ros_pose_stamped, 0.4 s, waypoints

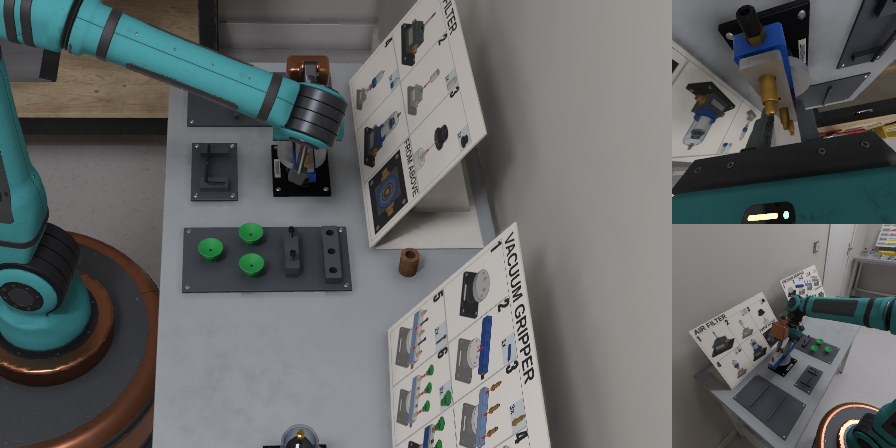R 543 9 97, 3 65 -76, -100 5 0, 31. Camera 343 -1339 1370, 13 66 -74, 99 -12 7
pose: {position: {x: 0.5433, y: 0.0090, z: 0.0973}, orientation: {x: -0.644, y: 0.681, z: 0.242, w: 0.252}}
gripper: {position: 0.0308}

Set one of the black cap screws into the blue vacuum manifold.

pose: {position: {x: 0.5433, y: 0.0085, z: 0.1072}, orientation: {x: -0.644, y: 0.681, z: 0.242, w: 0.252}}
gripper: {position: 0.0422}
